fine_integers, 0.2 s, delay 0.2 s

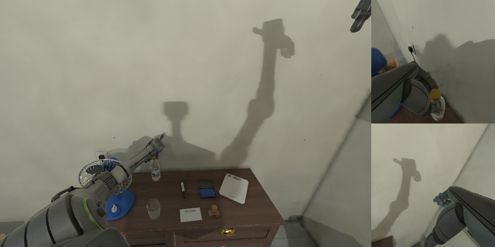R 774 31 1767, 34 21 -92, 94 -2 34, 114, tips 18 -13 147, 25 124 148, 5 125 149, -15 125 145, -33 123 122. L 582 793 1012, 44 15 -89, 45 -89 7, 26, tips 18 -32 148, 28 -76 150, 8 -76 149, -12 -48 78, -26 -47 71. Camera 126 66 1676, 67 60 -43, 67 -74 0
77365,3078,176731,20919,21312,5971,11420,1775,-1274,14695,2508,12413,14841,471,12469,14912,-1492,12514,14471,-3343,12299,12237,58221,79258,101212,-29188,-7266,-7328,2616,1825,-3195,14833,2836,-7619,14973,754,-7562,14917,-1178,-4805,7845,-2573,-4658,7098

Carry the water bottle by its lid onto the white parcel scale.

77373,3088,176727,20920,21314,5972,11420,1774,-1264,14699,2510,12406,14843,469,12463,14914,-1494,12507,14473,-3344,12294,12240,58219,79248,101206,-29190,-7266,-7327,776,2029,-5762,13982,2654,-6104,14422,658,-6308,14367,-1178,-4805,7444,-2473,-4658,6799
